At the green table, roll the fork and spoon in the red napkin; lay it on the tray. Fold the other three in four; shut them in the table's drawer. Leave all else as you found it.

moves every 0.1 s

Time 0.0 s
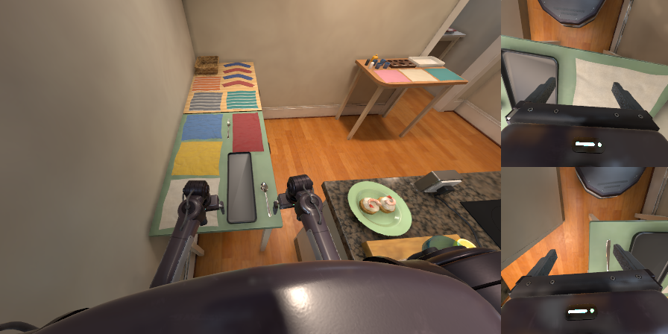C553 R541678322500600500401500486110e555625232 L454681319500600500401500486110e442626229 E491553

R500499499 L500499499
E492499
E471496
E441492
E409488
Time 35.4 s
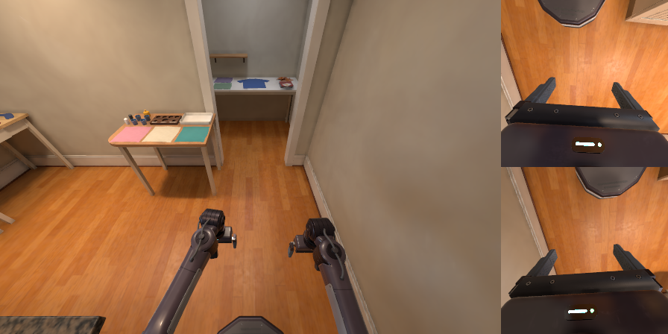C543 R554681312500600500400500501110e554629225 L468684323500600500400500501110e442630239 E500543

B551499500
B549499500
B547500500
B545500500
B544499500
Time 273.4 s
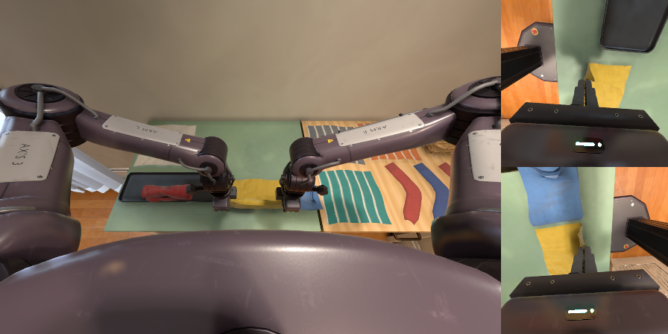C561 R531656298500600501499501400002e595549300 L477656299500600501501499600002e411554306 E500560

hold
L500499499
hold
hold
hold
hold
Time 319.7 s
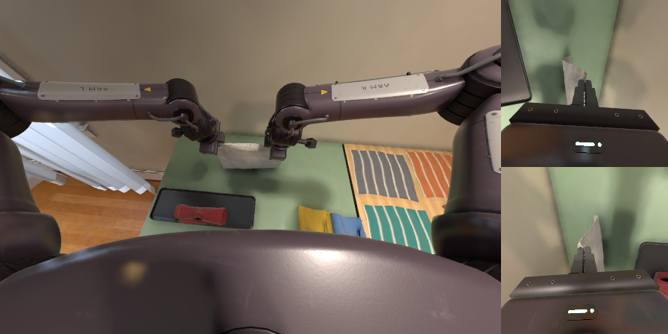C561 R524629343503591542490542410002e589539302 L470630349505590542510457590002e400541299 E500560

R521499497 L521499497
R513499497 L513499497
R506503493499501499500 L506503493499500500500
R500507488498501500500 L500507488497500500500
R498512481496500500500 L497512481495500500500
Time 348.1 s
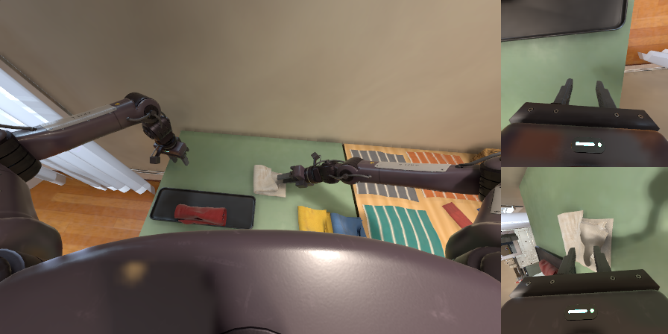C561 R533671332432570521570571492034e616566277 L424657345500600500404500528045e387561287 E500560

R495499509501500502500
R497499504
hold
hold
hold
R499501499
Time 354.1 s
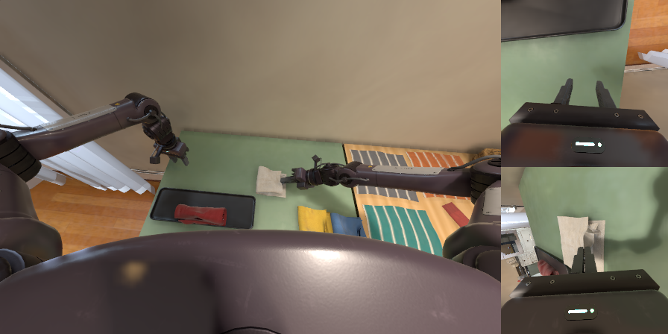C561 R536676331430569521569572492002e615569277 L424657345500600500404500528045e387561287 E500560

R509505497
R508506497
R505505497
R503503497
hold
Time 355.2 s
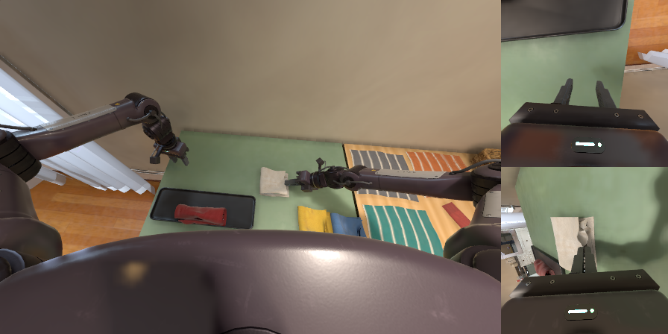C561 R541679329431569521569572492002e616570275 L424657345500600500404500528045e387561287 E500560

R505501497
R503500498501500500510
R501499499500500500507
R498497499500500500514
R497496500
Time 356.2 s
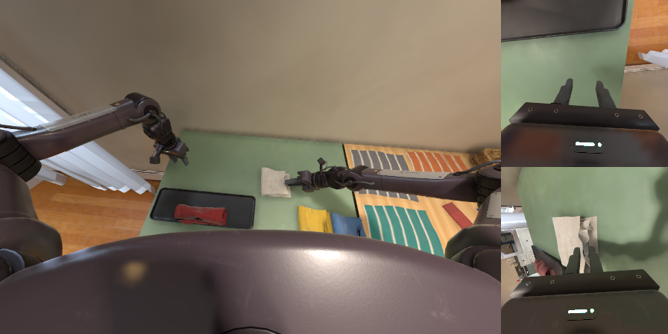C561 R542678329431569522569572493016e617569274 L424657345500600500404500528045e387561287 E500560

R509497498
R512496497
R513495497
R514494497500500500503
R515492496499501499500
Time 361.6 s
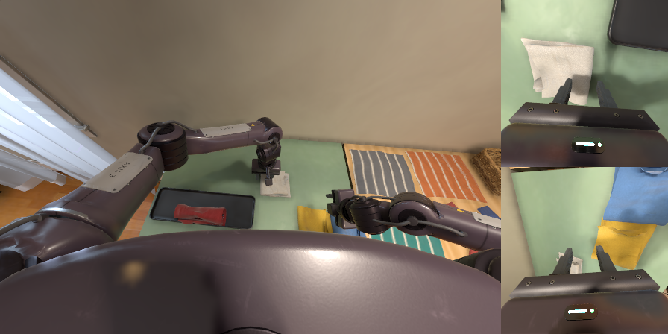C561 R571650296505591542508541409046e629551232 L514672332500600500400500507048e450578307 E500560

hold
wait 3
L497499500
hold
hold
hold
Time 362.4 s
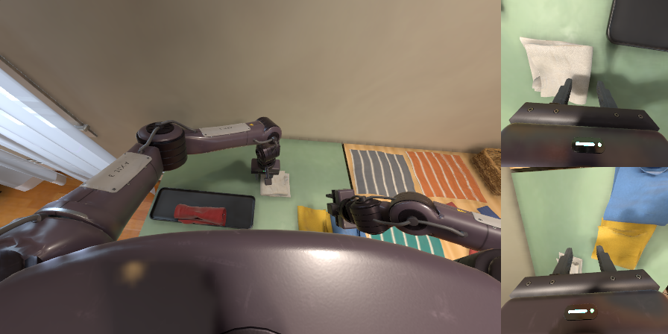C560 R571650296505591542508541409046e629551232 L514672332500600500400500507048e449578307 E500560

L499503498
L499508498
L499513499
L499515499500500499500
L499515499
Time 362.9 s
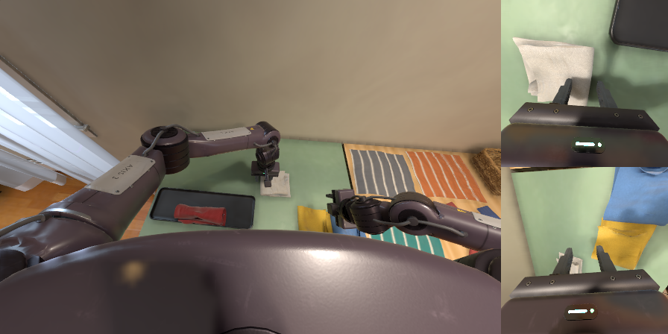C560 R571650296505591542508541409046e629551232 L514677332501600500400501507048e450580306 E500560

L499513499
L499510499
L499506499
L500504499
L500503499501500500493
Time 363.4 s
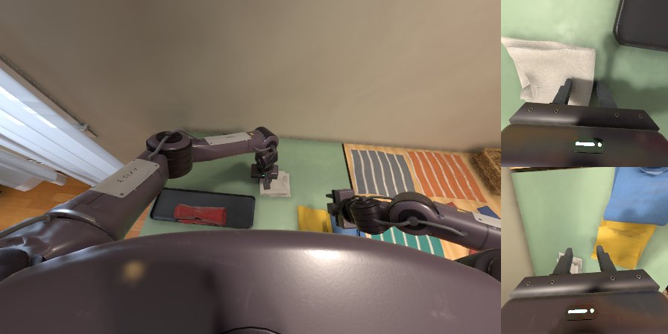C560 R571650296505591542508541409046e629551232 L514682332501600500400501507047e452582305 E500560

L501503499
L502503498500499500485
L503503498
L503502498500500501480
L501502499
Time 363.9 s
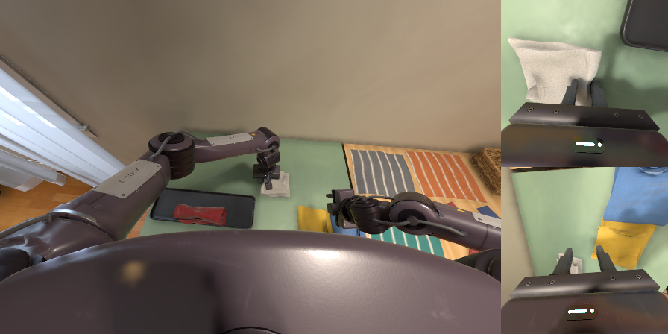C560 R571650297505591542508541409046e629551232 L516682332502600500400502506024e453583304 E500560

L500503499500500501492
L502503498
L502503498
hold
hold
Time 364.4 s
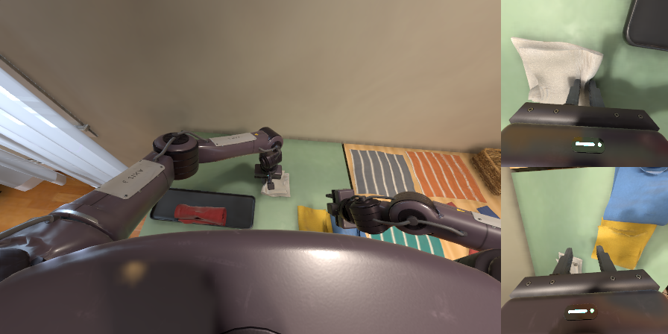C560 R571650297505591542508541409046e629551233 L518682333501600500400501507017e456582304 E500560

hold
hold
L502503498500500500493
L503503498500500500492
L504503498500500500492
L504503498
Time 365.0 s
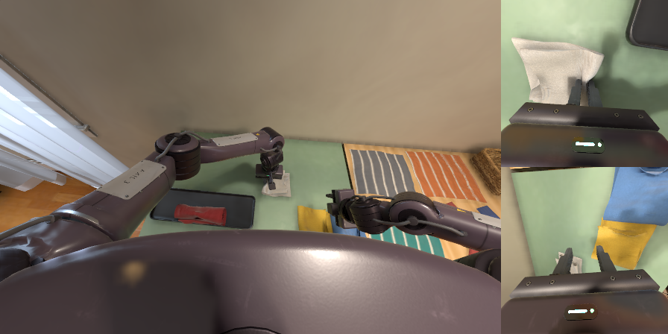C560 R571650297505591542508541409046e629551232 L519682333501600500400501507012e457582304 E500560

L502503497500500500494
L500502497500500500494
L500498498499500500495
L501492498499500500495
L503483498500500500495e502489505
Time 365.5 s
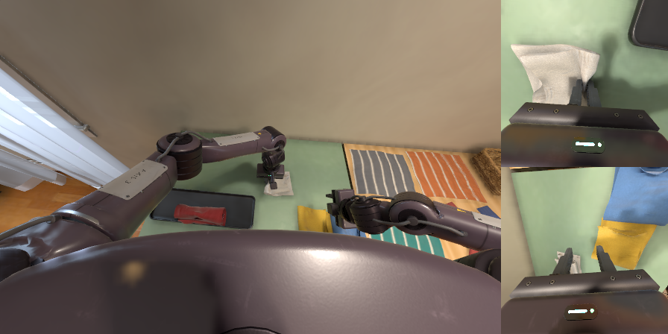C561 R571650296505591542508541409046e629551232 L520681332501600500400501507009e458582304 E500560

L504475498e501487506
L504473498500500501500e503488504
L504474498
L504479498
L502486499
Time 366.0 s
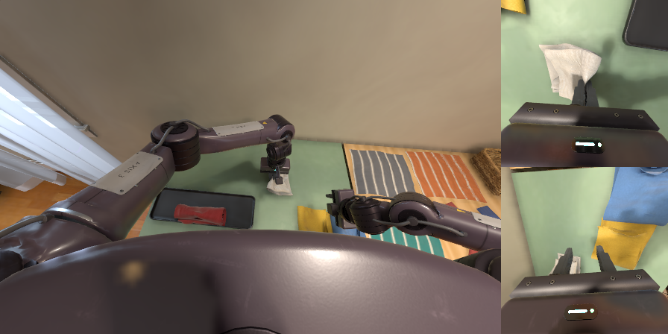C560 R571650296505591542508541409046e629551232 L523668332500600500400500507003e458576306 E500560

L500493499
hold
hold
hold
L497499499
L493499499
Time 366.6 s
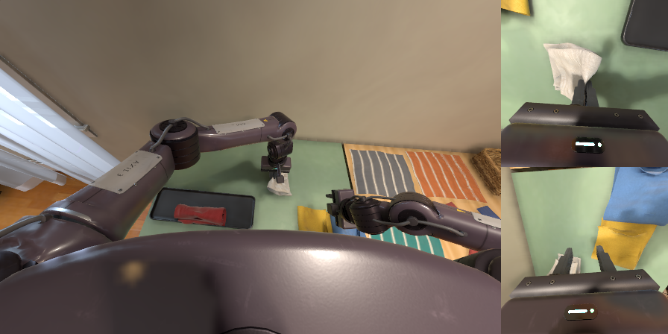C560 R571650296505591542508541409046e629551232 L523666332500600500400500507003e457575307 E500560

L490498500
L488498500
L489499500
L492499500
L496499499
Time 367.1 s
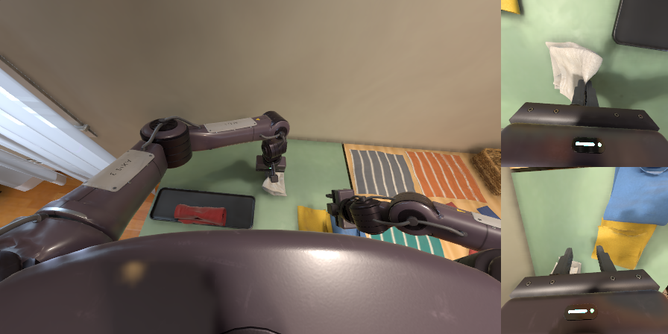C561 R571650296505591542508541409046e629551232 L518666332500600500400500507003e452575308 E500560

hold
hold
hold
L499494499
L498488499
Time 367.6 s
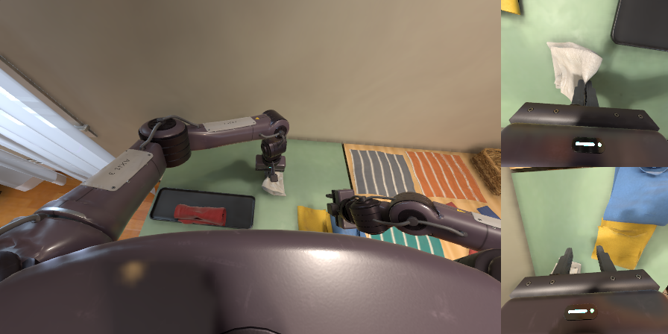C561 R571650296505591542508541409046e629551232 L518664332500600500400500507003e452575308 E500560

L498481499e499486505
L499475498e500479507
L498470498e499473508
L498468497e498470507
L498469498e501470506
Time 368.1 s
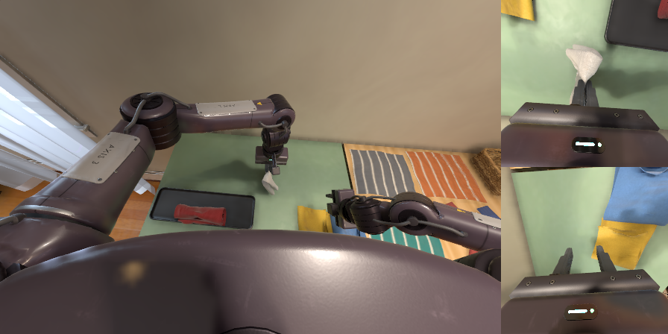C560 R571650296505591542508541409046e629551232 L517649332500600500400500507003e450563311 E500560

L498473498e501473504
L498479498e500480502
L498486499e501488501
L498493499e503494501
hold
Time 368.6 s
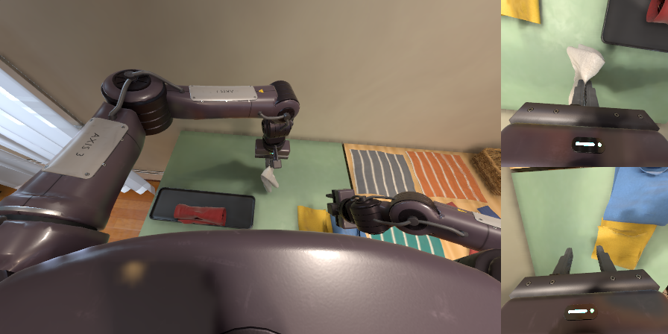C560 R571649296505591542508541409046e629551232 L517641331500600500400500507003e449552313 E500560

hold
hold
hold
hold
hold
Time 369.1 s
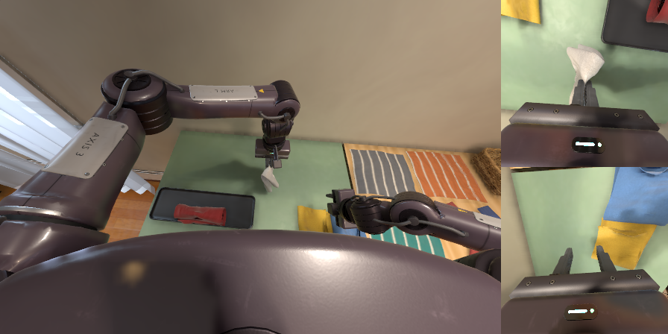C560 R571649296505591542508541409046e629551232 L517641331500600500400500507003e449552313 E500560

hold
hold
hold
hold
hold
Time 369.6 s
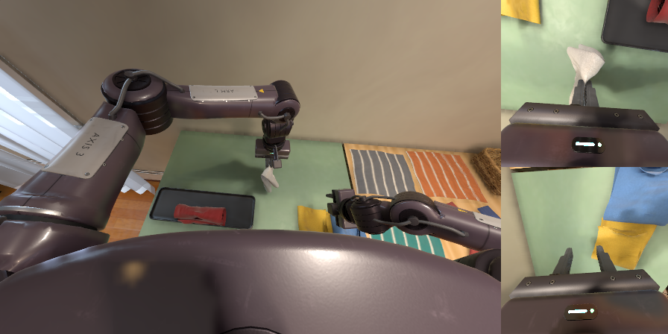C561 R571649296505591542508541409046e629551232 L517641331500600500400500507003e449552313 E500560

hold
hold
hold
hold
hold
hold
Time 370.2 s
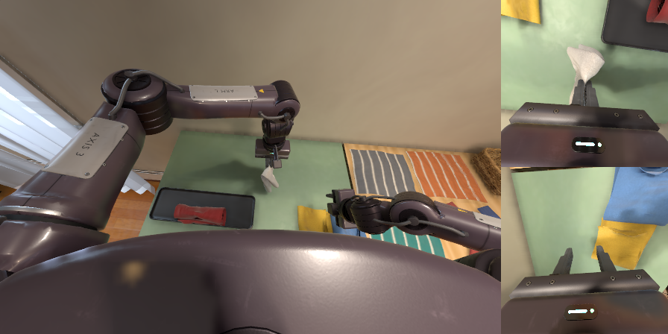C561 R571649296505591542508541409046e629551232 L517641331500600500400500507003e449552313 E500560

B499500500
B493499499
L499499498501500500500 B483497497
B472496495
B462495494
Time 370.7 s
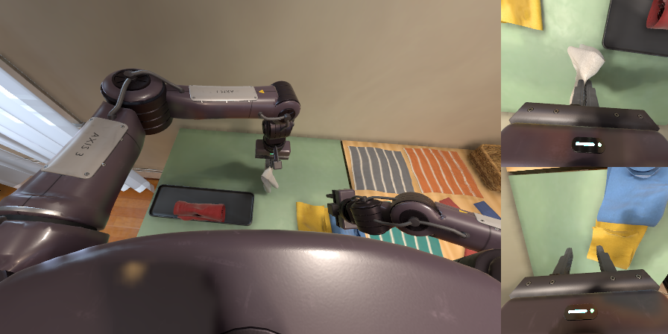C561 R571649295505591541508541409046e629550229 L517641330500600500400500507003e449552310 E500560

B454494493
B448492492
B442492490
B439491490
B436491489
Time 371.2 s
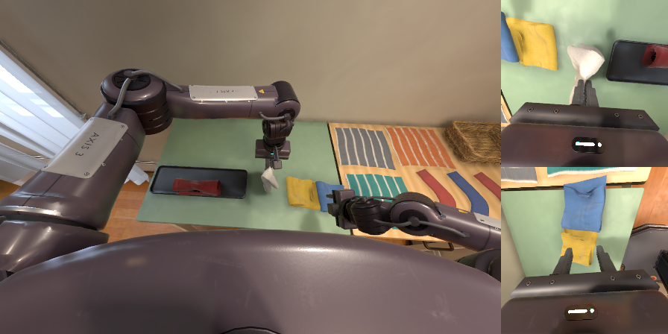C561 R571649296505591542508541409046e629551231 L517641331500600500400500507003e449552312 E500560

B435491489
B435491489
B438491490
B441492490
B447493491
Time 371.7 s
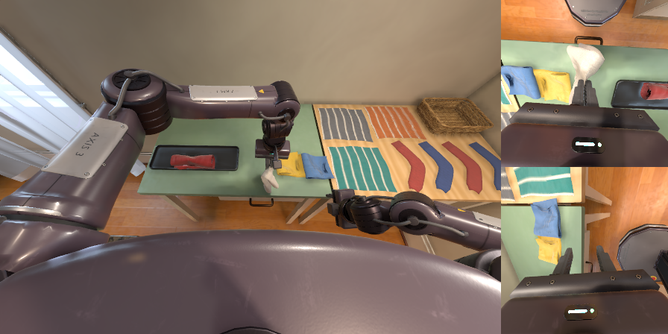C560 R571649297505591542508542409046e629551233 L517641332500600501400500507003e449552314 E500560

B453493492
B461494494
B470496495
B479497497
B489498498
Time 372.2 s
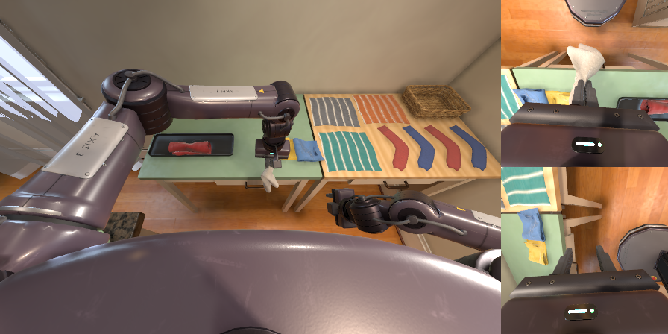C560 R571649297505591542508542409046e629551234 L517641332500600501400500507003e449553314 E500560

hold
L499500501
hold
hold
L500498496500500500500
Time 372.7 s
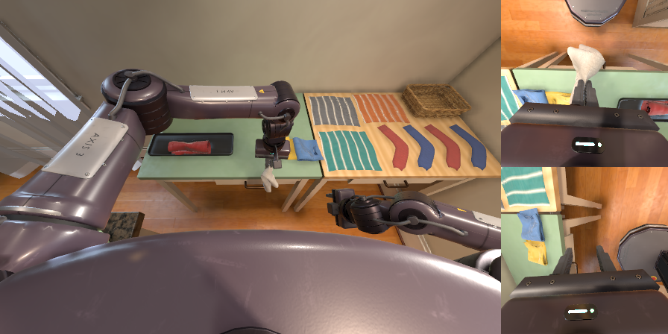C561 R571649296505591542508541409046e629551231 L517641331500600500400500507003e449552312 E500560

hold
hold
hold
hold
L498499499
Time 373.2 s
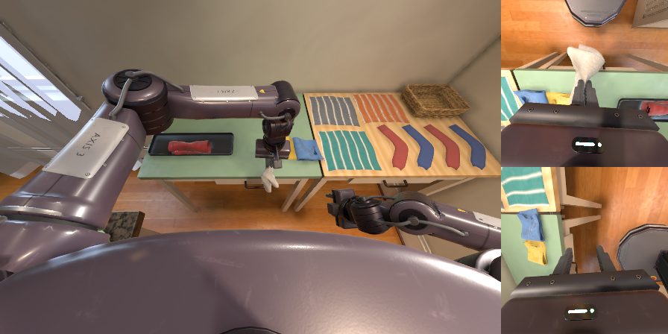C561 R571649296505591542508541409046e629551232 L517641331499600500400499507003e449552313 E500560

L499499498
hold
hold
hold
hold
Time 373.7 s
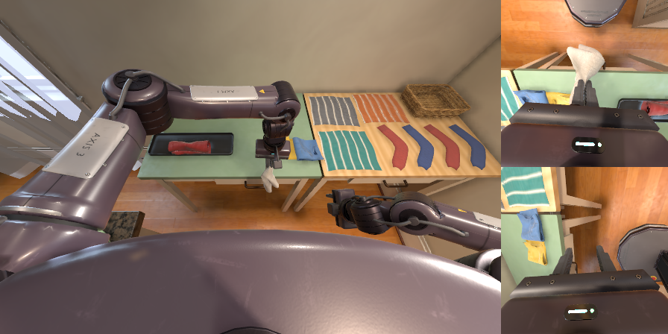C560 R571649296505591542508541409046e629551232 L517641331499600500400499507003e449552313 E500560

hold
R496501499501500500497 L495499498
R493504500501500500496 L489498497e494494502
R488508502502500500500 L482498496e487488502
R482511504504500501500 L475498495e480487501
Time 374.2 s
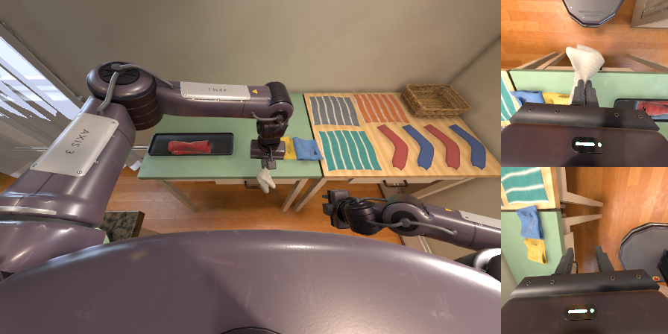C560 R567652297505590544508544410042e629552236 L512640330499600500400499507003e445549313 E500560

R478514505505501501500 L469498493500499500500
R475516505505501501497 L465498492
R472518506505501502500e491524537 L463498491e466496497
R471519507506501502500e487530536 L462498491499499500500e465495495
R471520506506501502500e483535533 L462498491e465496493
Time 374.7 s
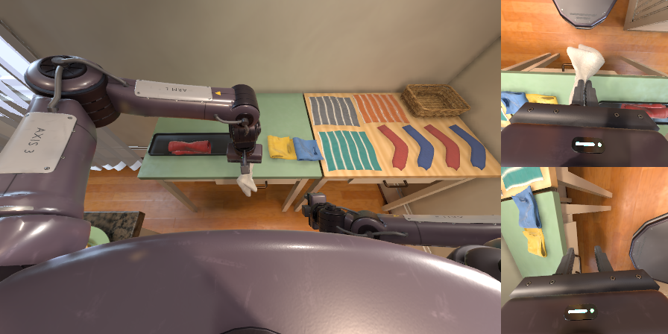C561 R555661301503586551505551414039e626564256 L495640327500600500400500505003e427546311 E500560

R471520507506500501496e479536532 L463499491500499500500e467498491
R472519508506500501500 L467499492e470498490
R473518509505501501500 L471499493
R474517510504501501500 L475499494
R474517511504501501500 L478499495500499500500
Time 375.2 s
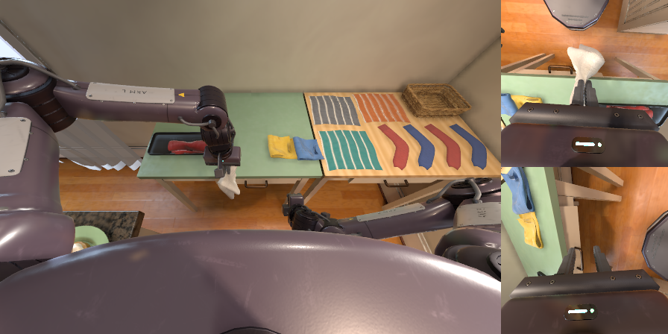C561 R539672307502580560503560420035e613581272 L476638323500600500400500504003e411544306 E500560

R473519513504500501500 L478499495
R472521516504500501500 L478499495500499500500
R471522517504500501500 L478500495
R471522518504500501497e469520507 L479500494500499501500
R471522519504500501500 L480499495
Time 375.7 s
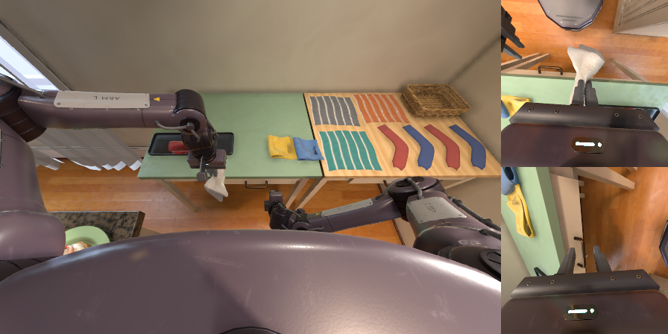C561 R523686317501575566502566425035e597595280 L465640321499600500400499502003e401545300 E500560

R472521520503500501500 L481500495500499500500
R475520518503500501500 L483500495
R477518517503500501500 L485499496
R481515515502500500500 L487499496
R484512512502500500500 L490499497500499500500
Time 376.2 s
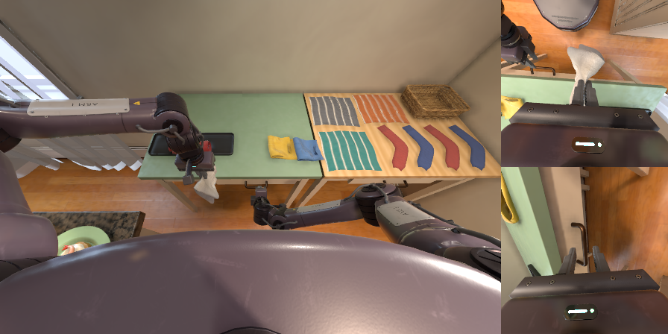C561 R510697328501572570501570428032e582604280 L456640319500600500400500501003e393545294 E500560

R489508508 L494499498
R493505504501500501500 L497499498
R498502502 L499499498
R501500500
hold
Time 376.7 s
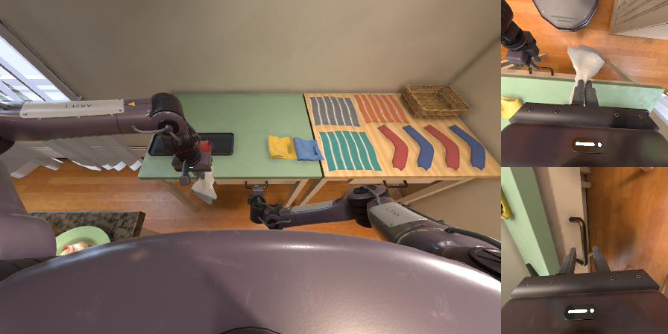C561 R508699330501571571500571429032e577607280 L454640319500600500400500500003e391545292 E500560

hold
hold
hold
R501499499 L503500499
hold
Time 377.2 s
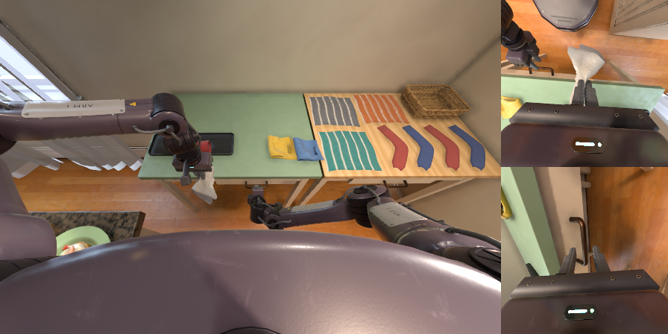C561 R508699330501571571500571429032e577606280 L455640319500600500400500500003e391545293 E500560

R501499500
R501499500
hold
hold
hold
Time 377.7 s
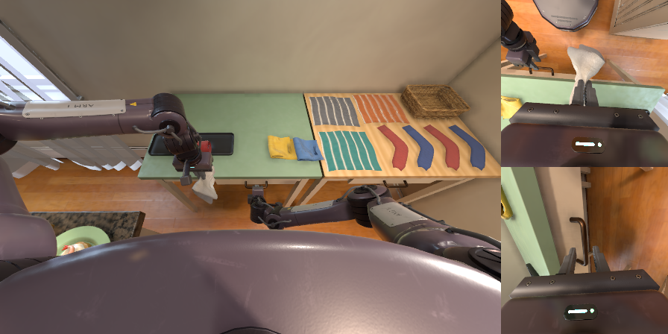C561 R508699330501571571500571429032e577606280 L455640319500600500400500500003e392545293 E500560

hold
hold
hold
R501502501
R501505504
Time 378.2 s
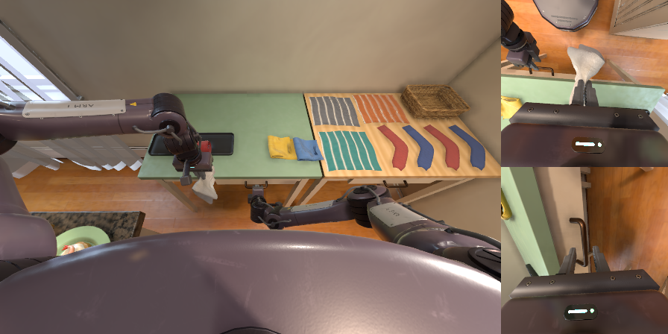C561 R508700331501571571500571429032e577607280 L455640319500600500400500500003e392545293 E500560

R500508507
R500510510
R500511511
R501511511
R500508508
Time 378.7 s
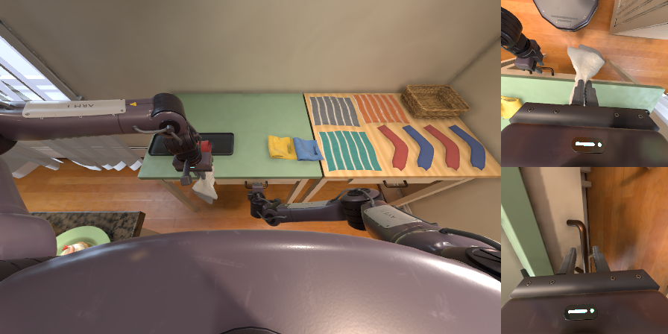C561 R508706337501571571500571429032e573609279 L455640319500600500400500500003e392545293 E500560

R500505505
R501502502
R501500500
hold
R501499499500500500493
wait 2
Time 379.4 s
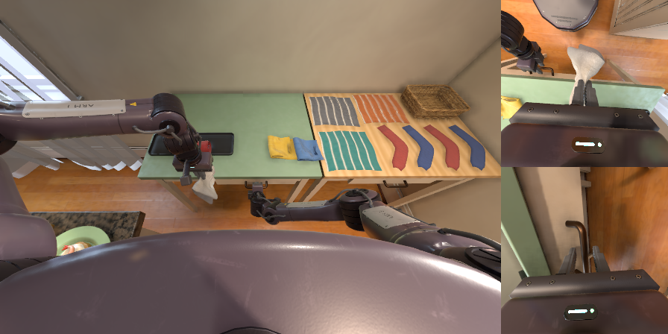C561 R508707338501571570500570429032e572609279 L455640319500600500400500500003e392545293 E500560

hold
hold
R500499499500500500496
hold
hold
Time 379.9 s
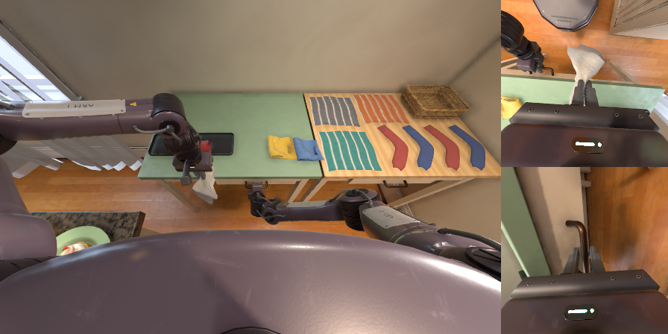C561 R508707338501571570500570429021e572609279 L455640319500600500400500500003e392545293 E500560

R500500499500500500493
hold
R501499499500500500497
R501499500500500500495
hold
hold
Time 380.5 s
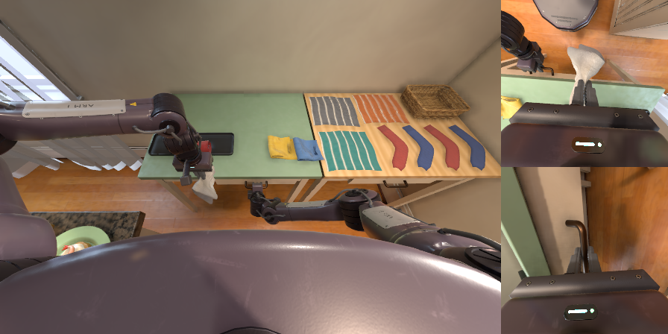C561 R508707338501571570500570429012e572609279 L455640319500600500400500500003e392545293 E500560

R501499499500500500496
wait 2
R501499497
R501499495
R501499492
R501499487
R501499482500500500500
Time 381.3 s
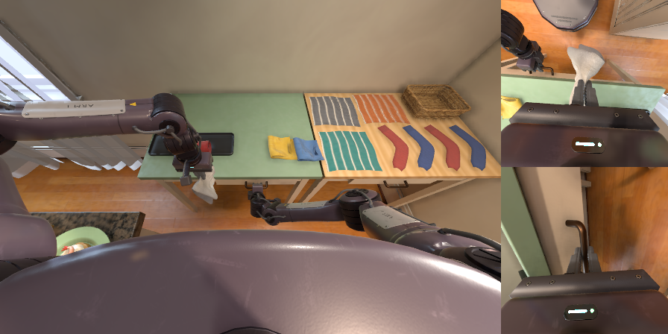C561 R508707336501571571500571429012e573609277 L455640318500600500400500500003e392545292 E500560

R501499478
R501499474
R501499471
R501500468e502501499
R501500466e501501500
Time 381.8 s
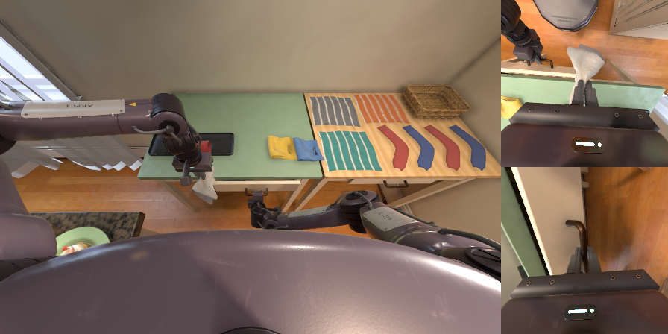C561 R508706326501570571500571430012e573609277 L455640318500600500400500500003e392545292 E500560

R501500464
R501500463
R501500463
R501500464
R501500466
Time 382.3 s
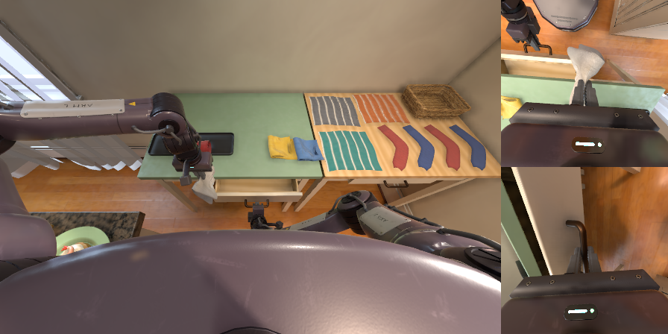C561 R508706310501570571500571430012e572610276 L455640318500600500400500500003e392545292 E500560

R501500468
R500500471
R500500474
R500500479
R500500484
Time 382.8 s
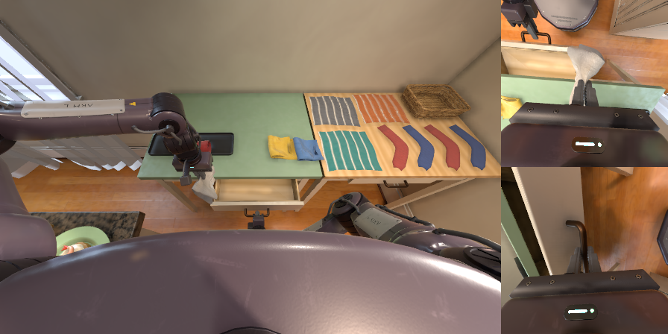C561 R508706300501570571500571430012e569612276 L455640318500600500400500500003e392545292 E500560

hold
hold
hold
R500500490
R500500489
R500500488
